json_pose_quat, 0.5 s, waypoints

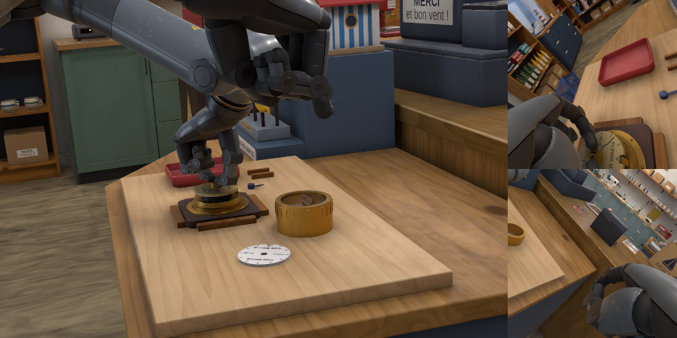R 516 -193 1085, 8 3 -100, 92 37 9, 0, tips 35 77 95, 30 110 120, 6 40 65, -13 38 60. L 544 286 904, -1 1 -100, 56 -83 -1, 5, tips 17 -30 107, 25 -58 109, 6 -45 64, -14 -43 56. Camera 383 -698 1195, 22 94 -26, 97 -24 -7
{"right": {"position": [0.516, -0.193, 1.085], "rotation": [0.024, 0.559, 0.828, 0.035], "gripper": 0.000, "thumb": [0.035, 0.077, 0.095], "index": [0.030, 0.110, 0.120], "middle": [0.006, 0.040, 0.065], "ring": [-0.013, 0.038, 0.060]}, "left": {"position": [0.544, 0.286, 0.904], "rotation": [0.006, -0.956, -0.294, 0.004], "gripper": 0.005, "thumb": [0.017, -0.030, 0.107], "index": [0.025, -0.058, 0.109], "middle": [0.006, -0.045, 0.064], "ring": [-0.014, -0.043, 0.056]}}

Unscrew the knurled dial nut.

{"right": {"ring": [-0.013, 0.037, 0.060]}, "left": {"position": [0.544, 0.287, 0.902], "rotation": [0.004, -0.956, -0.292, 0.004], "gripper": 0.012, "thumb": [0.017, -0.024, 0.107], "index": [0.026, -0.065, 0.109], "ring": [-0.014, -0.042, 0.057]}}
